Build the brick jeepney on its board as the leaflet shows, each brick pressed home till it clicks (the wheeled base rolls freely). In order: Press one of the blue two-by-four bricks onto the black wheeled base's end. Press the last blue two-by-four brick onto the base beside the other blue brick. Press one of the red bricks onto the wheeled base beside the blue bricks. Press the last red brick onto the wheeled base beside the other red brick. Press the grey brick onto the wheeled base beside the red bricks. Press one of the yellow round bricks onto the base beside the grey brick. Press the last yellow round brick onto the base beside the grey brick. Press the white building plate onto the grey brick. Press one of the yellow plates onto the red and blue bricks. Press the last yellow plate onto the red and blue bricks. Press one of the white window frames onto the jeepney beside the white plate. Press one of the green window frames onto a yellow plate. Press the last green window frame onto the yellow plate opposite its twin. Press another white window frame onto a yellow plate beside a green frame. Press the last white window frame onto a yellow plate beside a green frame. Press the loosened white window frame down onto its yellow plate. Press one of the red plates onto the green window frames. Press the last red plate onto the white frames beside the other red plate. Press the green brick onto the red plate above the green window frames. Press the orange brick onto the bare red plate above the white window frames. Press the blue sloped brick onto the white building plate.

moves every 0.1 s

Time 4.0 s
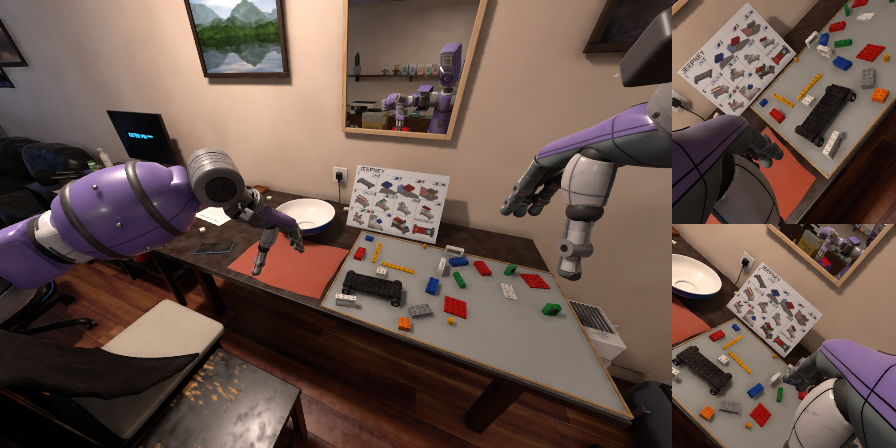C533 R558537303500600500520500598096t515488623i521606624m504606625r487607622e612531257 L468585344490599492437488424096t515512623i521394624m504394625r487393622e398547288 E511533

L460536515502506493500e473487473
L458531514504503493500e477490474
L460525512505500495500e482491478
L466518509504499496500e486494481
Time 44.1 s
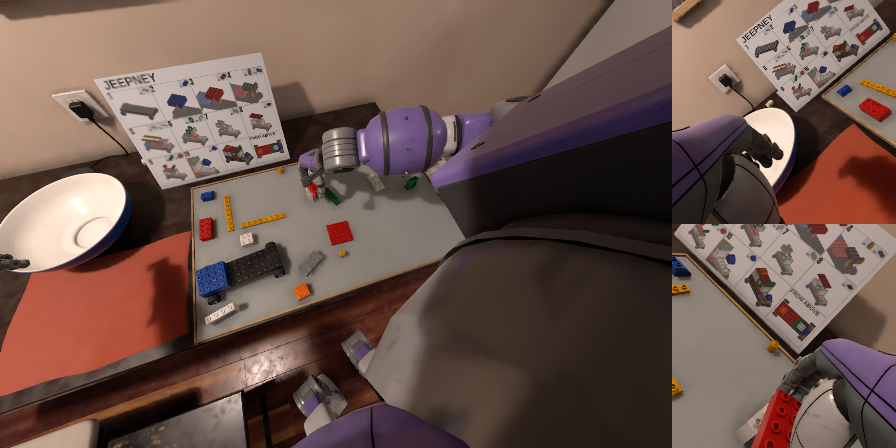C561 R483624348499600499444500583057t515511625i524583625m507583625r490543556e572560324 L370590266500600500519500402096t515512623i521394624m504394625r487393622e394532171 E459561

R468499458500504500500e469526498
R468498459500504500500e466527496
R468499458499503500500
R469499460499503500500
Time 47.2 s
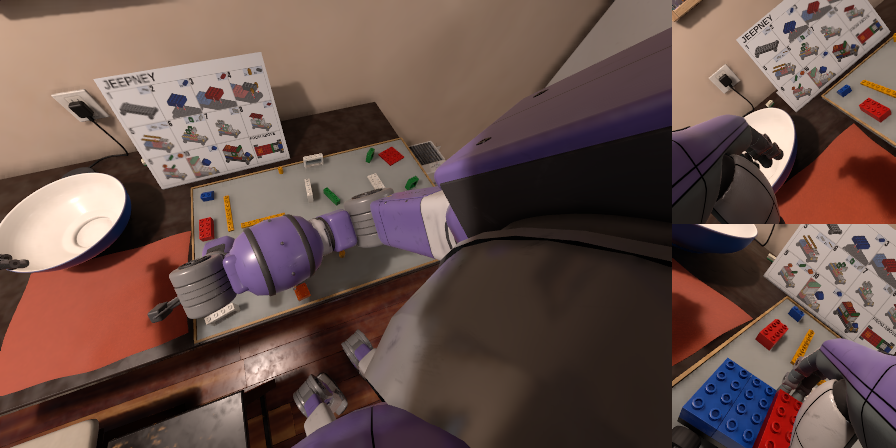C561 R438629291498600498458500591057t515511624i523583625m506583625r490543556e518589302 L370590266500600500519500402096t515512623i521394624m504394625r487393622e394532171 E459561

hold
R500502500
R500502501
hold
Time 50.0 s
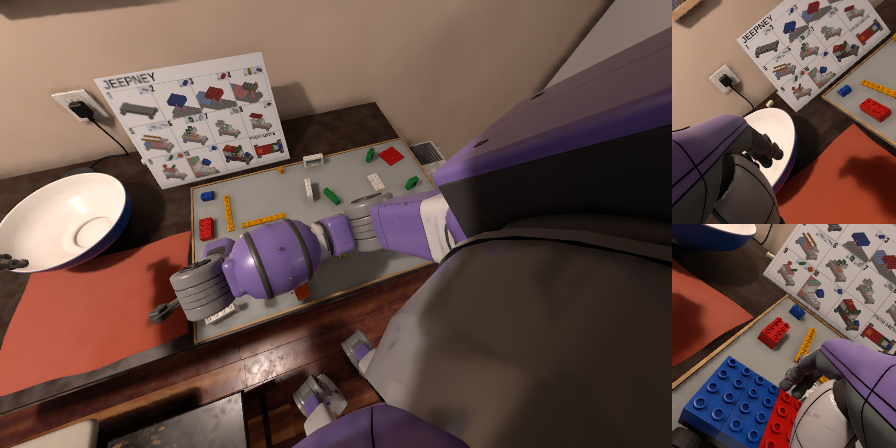C561 R437631290497600499459500591080t515499624i523594625m506594625r490542561e517590301 L370590266500600500519500402096t515512623i521394624m504394625r487393622e394532171 E459561

Rt500501500m500498500r500499504
Rt500502500r500499504
R500498500t500499500i500501500m500501500
R500487500e497495505
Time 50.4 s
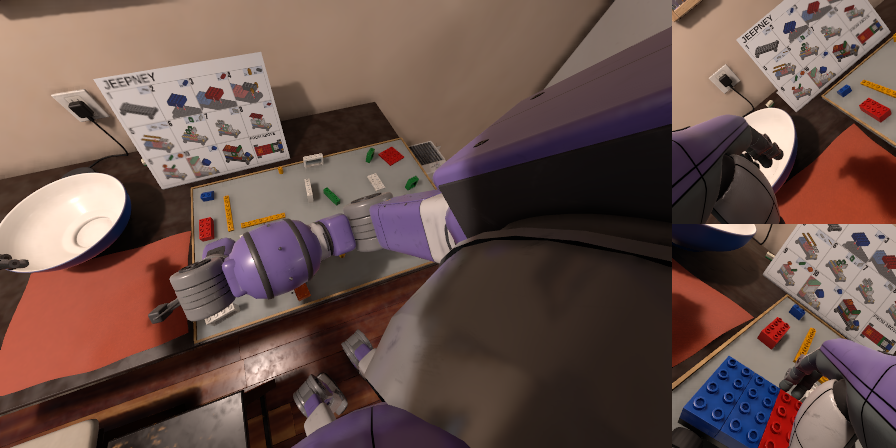C561 R437631291497600499459500591077t515501624i523593625m506593625r490540566e517590301 L370590266500600500519500402096t515512623i521394624m504394625r487393622e394532171 E459561

R499475501e493492508
R494466507500501500500
R487466514
R478479524500503499500
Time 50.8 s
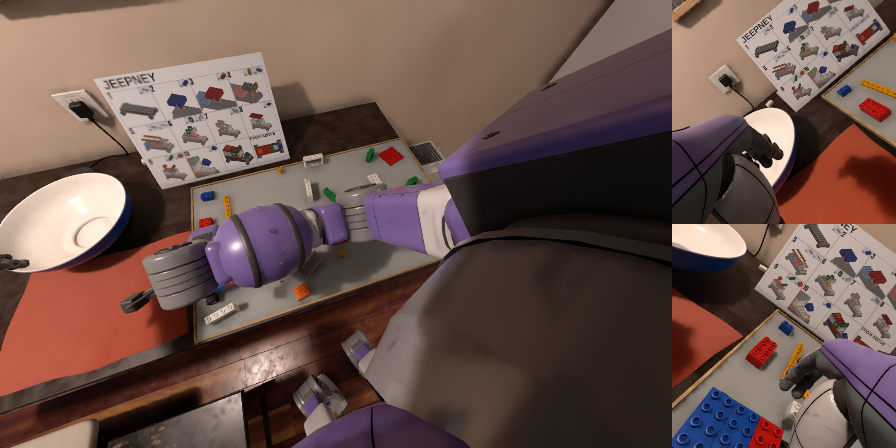C561 R435618294496600499460499592080t515499625i523594625m506594625r490540566e513586304 L370590266500600500519500402096t515512623i521394624m504394625r487393622e394532171 E459561

R471494532500504498500
R468504536500504499500e479485504
R469510536500504499500e480485503
R470513535500504500500e479487499
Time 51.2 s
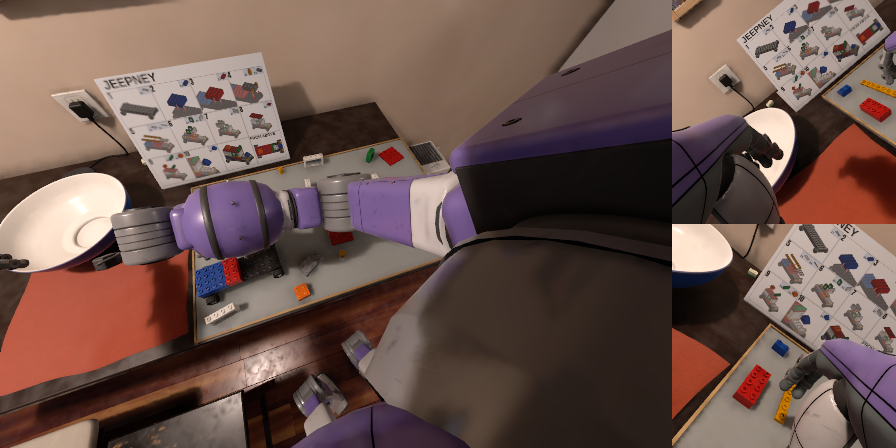C561 R422618308499600499466501594080t515499625i523594625m506594625r490540566e504580305 L370590266500600500519500402096t515512623i521394624m504394625r487393622e394532171 E459561

R470515534501503500500e478487496
R474515529501503500500
R480516523
R486518516501502500500
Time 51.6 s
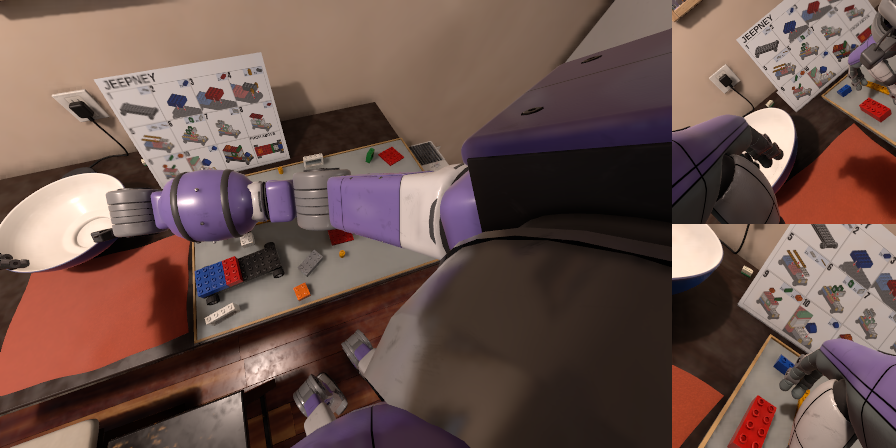C561 R411625320500600499470501595080t515499625i523594625m506594625r490540566e495575303 L370590266500600500519500402096t515512623i521394624m504394625r487393622e394532171 E459561

R491517510e490495496
R496510504e496496500
R499504501
hold
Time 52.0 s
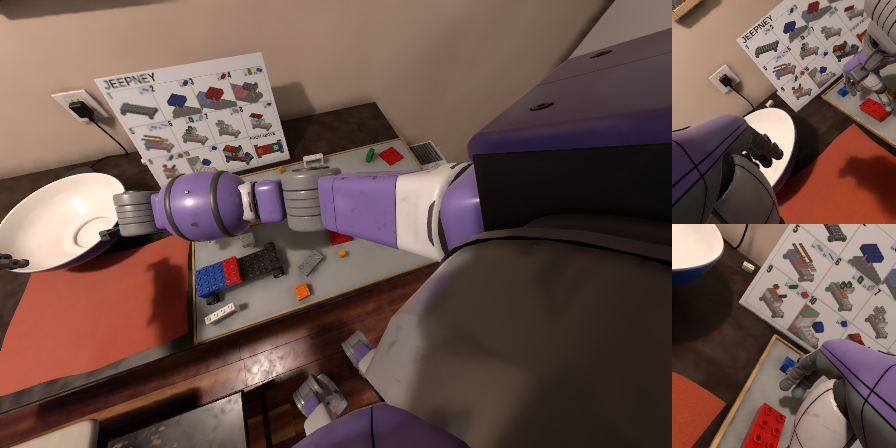C561 R409629323500600500471500596080t515499625i523594625m506594625r490540566e492573302 L370590266500600500519500402096t515512623i521394624m504394625r487393622e394532171 E459561

hold
R500500500
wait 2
R500510500e499500500
R500519500e498499500
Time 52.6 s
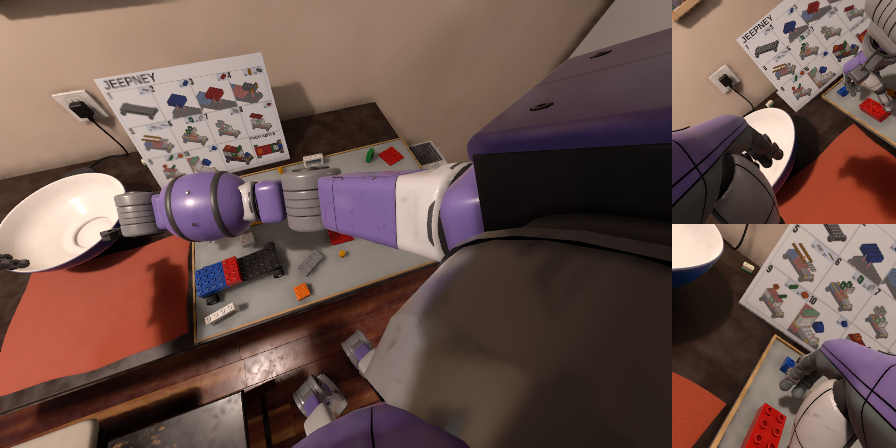C561 R409631323500600500471500596080t515499625i523594625m506594625r490540566e492573302 L370590266500600500519500402096t515512623i521394624m504394625r487393622e394532171 E459561

R500520500e497498499
R500514500e498498499
R501511500e498498499
R501508500e499498499
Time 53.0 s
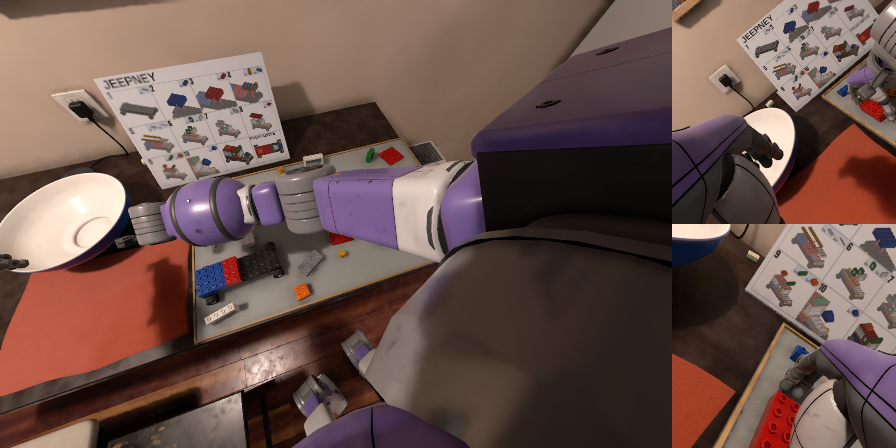C561 R409638323500600500471500596080t515499625i523594625m506594625r490540566e490572301 L370590266500600500519500402096t515512623i521394624m504394625r487393622e394532171 E459561

Re499499500
R500502500
hold
hold
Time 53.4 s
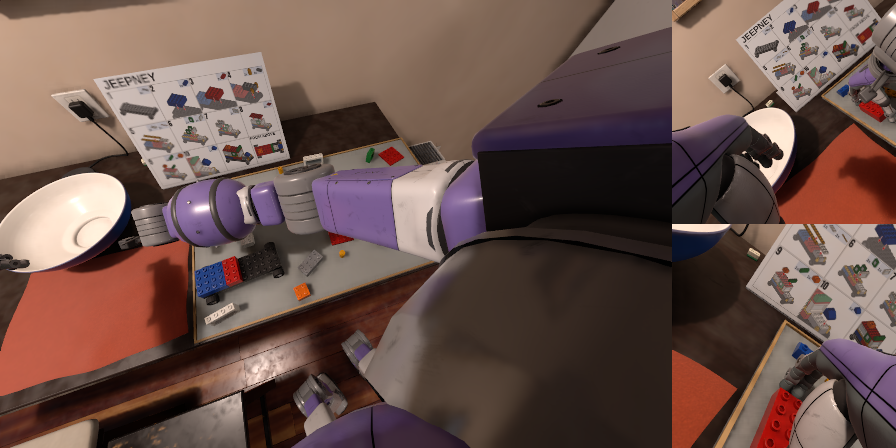C561 R409639323500600500471500596080t515499625i523594625m506594625r490540566e490572301 L370590266500600500519500402096t515512623i521394624m504394625r487393622e394532171 E459561

hold
Rt500502500i500497500m500497500
Rt500504500i500495500m500495500
Rt500504500i500495500m500495500
Rt500504500i500495500m500495500
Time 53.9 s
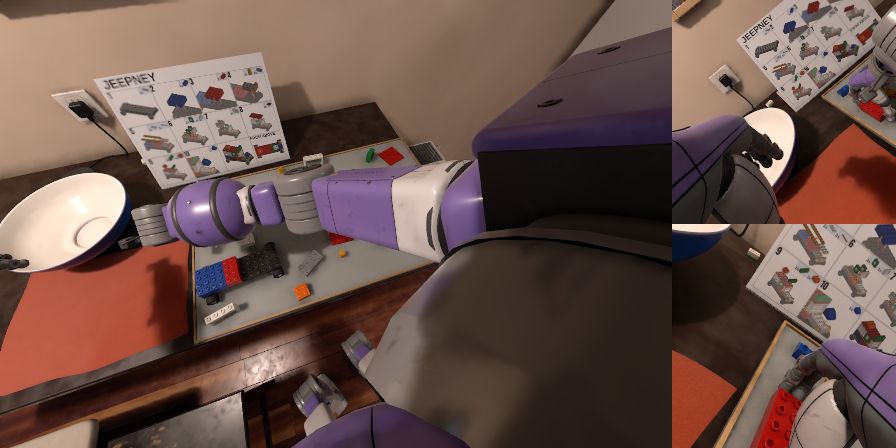C561 R409639323500600500471500596071t515503625i523589625m506589625r490540566e490572301 L370590266500600500519500402096t515512623i521394624m504394625r487393622e394532171 E459561

Rt500504500i500495500m500495500
Rt500504500i500495500m500495500
Rt500504500i500495500m500495500
Rt500504500i500495500m500495500
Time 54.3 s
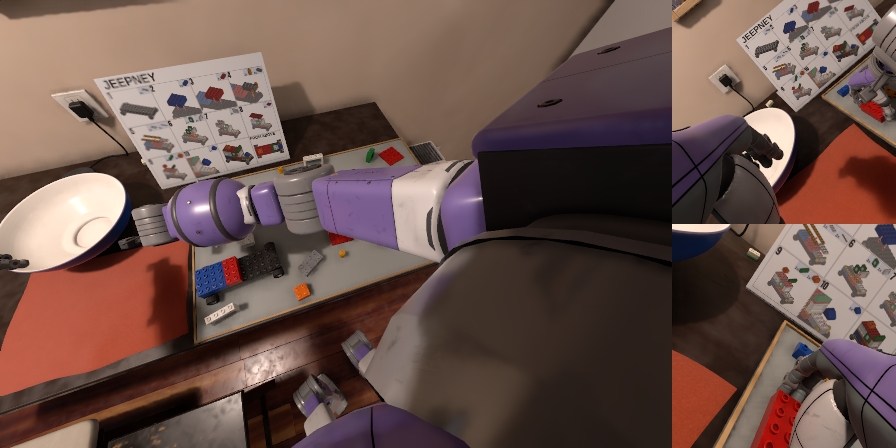C561 R409639323500600500471500596061t515506625i523582625m506582625r490540566e490572301 L370590266500600500519500402096t515512623i521394624m504394625r487393622e394532171 E459561

Rt500499500i500499500m500495500
Rt500509500i500496500
Rt501528497i499488499m500490498r500500497
Rt503544490i499480497m500482495
R500499500t503546488i498478496m500479494r500500497
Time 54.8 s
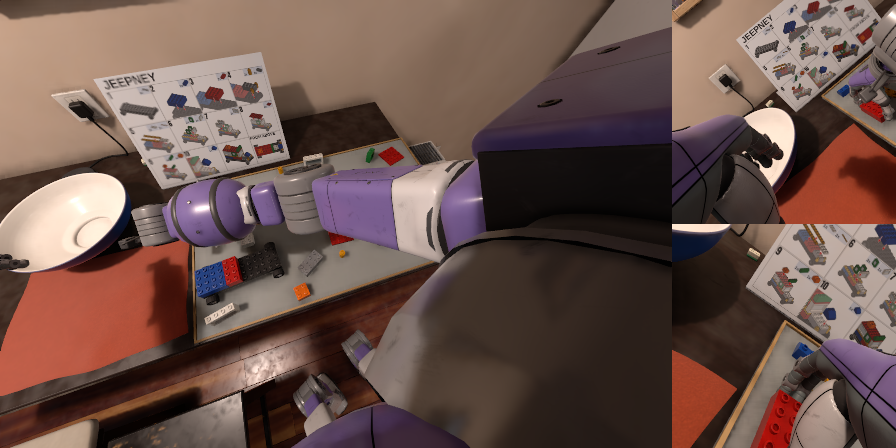C561 R409639323500600500471500596058t515509625i523582625m506582625r490540564e490572301 L370590266500600500519500402096t515512623i521394624m504394625r487393622e394532171 E459561

R500494500t504547487i498475495m499476493r500500497
R500488500e501493508
R499482500r500500497e501489513
R500479501r500501497e501489512
